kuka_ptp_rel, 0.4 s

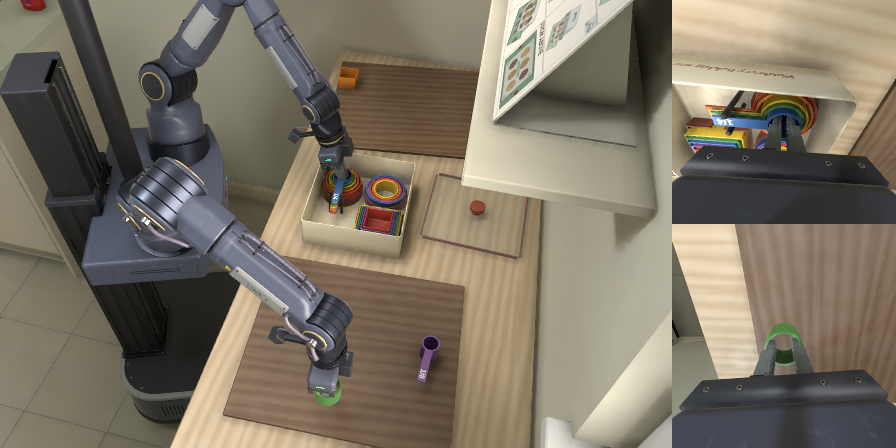R joints 52 28 11 79 -23 60 -18, 386 -577 91, 0 0 -100, 28 96 0, 23. L joints -32 45 -5 102 -32 32 35, 475 -4 61, 23 -7 -97, 30 95 0, 6. Torso joints 534. Base. Camera 350 -1082 1143, 6 65 -76, 100 -10 0

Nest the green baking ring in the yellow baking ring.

R: PTP_REL {A1 -7.35, A2 -5.69, A3 1.55, A4 5.16, A5 -1.22, A6 3.15, A7 4.59}
R: GRIP(25.5)
L: PTP_REL {A1 0.61, A2 -4.44, A3 2.18, A4 -1.58, A5 2.27, A6 6.56, A7 -2.91}
L: GRIP(17.4)
